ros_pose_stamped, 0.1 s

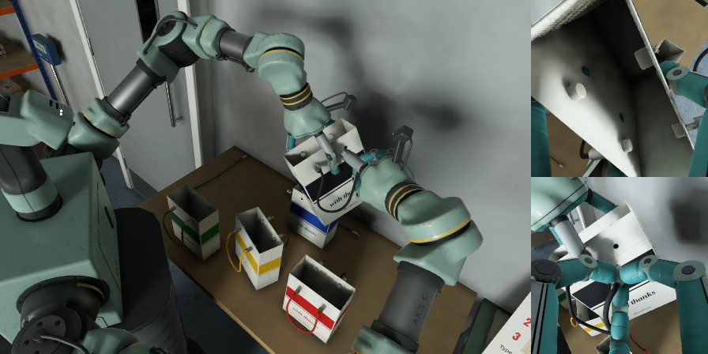R 583 -86 1398, 14 95 -29, 79 -28 -54, 6, tips 0 -12 132, 8 5 132, -10 7 133. L 566 -1 1337, 42 -20 -89, -1 -98 22, 68, tips 0 48 146, 35 -21 146, -29 -21 145. Base. Camera 224 -480 1801, 29 67 -68, 94 -35 6
right_pose: {position: {x: 0.5827, y: -0.0860, z: 1.3976}, orientation: {x: -0.736, y: -0.322, z: -0.314, w: 0.507}}
right_gripper: {position: 0.0063}
right_thumb: {thumb_x: 0.0000, thumb_y: -0.0118, thumb_z: 0.1323}
right_index: {index_x: 0.0080, index_y: 0.0047, index_z: 0.1323}
right_middle: {middle_x: -0.0104, middle_y: 0.0067, middle_z: 0.1325}
left_pose: {position: {x: 0.5657, y: -0.0012, z: 1.3372}, orientation: {x: 0.971, y: 0.018, z: 0.212, w: 0.109}}
left_gripper: {position: 0.0675}
left_thumb: {thumb_x: 0.0000, thumb_y: 0.0485, thumb_z: 0.1463}
left_index: {index_x: 0.0354, index_y: -0.0205, index_z: 0.1458}
left_middle: {middle_x: -0.0287, middle_y: -0.0214, middle_z: 0.1449}
base: {forward: 0.0000, left: 0.0000, turn_left: 0.000}

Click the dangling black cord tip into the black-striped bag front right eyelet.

right_pose: {position: {x: 0.5835, y: -0.0838, z: 1.4001}, orientation: {x: -0.732, y: -0.325, z: -0.321, w: 0.505}}
right_gripper: {position: 0.0076}
right_thumb: {thumb_x: 0.0000, thumb_y: 0.0056, thumb_z: 0.1189}
right_index: {index_x: -0.0140, index_y: -0.0082, index_z: 0.1101}
right_middle: {middle_x: 0.0125, middle_y: -0.0068, middle_z: 0.1111}
left_pose: {position: {x: 0.5657, y: -0.0014, z: 1.3375}, orientation: {x: 0.971, y: 0.018, z: 0.213, w: 0.110}}
left_gripper: {position: 0.0528}
left_thumb: {thumb_x: 0.0000, thumb_y: 0.0360, thumb_z: 0.1450}
left_index: {index_x: 0.0331, index_y: -0.0116, index_z: 0.1448}
left_middle: {middle_x: -0.0275, middle_y: -0.0151, middle_z: 0.1440}
base: {forward: 0.0001, left: -0.0002, turn_left: 0.000}
